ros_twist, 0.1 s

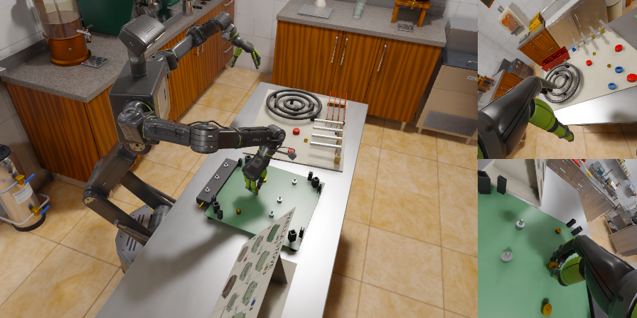R 493 -308 949, 0 0 -100, -67 -74 0, 6, tips 18 33 124, 25 58 127, 6 51 124, -10 43 56, -22 42 51. L 437 276 1168, 0 0 -100, -100 0 0, 96, tips 15 12 123, 21 -106 124, 4 -106 125, -13 -107 122, -28 -104 102. Base. Camera 425 -1293 1948, 0 76 -65, 100 3 3

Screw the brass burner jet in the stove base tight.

right_twist: {linear: {x: 0.000, y: 0.000, z: 0.000}, angular: {x: 0.00, y: 0.00, z: 0.00}}
right_gripper: {position: 0.000}
right_thumb: {thumb_x: -0.006, thumb_y: -0.030, thumb_z: 0.014}
right_index: {index_x: 0.007, index_y: 0.043, index_z: 0.020}
right_middle: {middle_x: 0.002, middle_y: 0.009, middle_z: 0.009}
right_ring: {ring_x: 0.000, ring_y: 0.000, ring_z: 0.000}
right_little: {little_x: 0.000, little_y: 0.000, little_z: 0.000}
left_twist: {linear: {x: 0.000, y: 0.000, z: 0.000}, angular: {x: 0.00, y: 0.00, z: 0.00}}
left_gripper: {position: 0.096}
left_thumb: {thumb_x: 0.000, thumb_y: 0.000, thumb_z: 0.000}
left_index: {index_x: 0.000, index_y: 0.000, index_z: 0.000}
left_middle: {middle_x: 0.000, middle_y: 0.000, middle_z: 0.000}
left_ring: {ring_x: 0.000, ring_y: 0.000, ring_z: 0.000}
left_little: {little_x: 0.000, little_y: 0.000, little_z: 0.000}
cmd_vel: {linear: {x: 0.000, y: 0.000}, angular: {z: 0.00}}
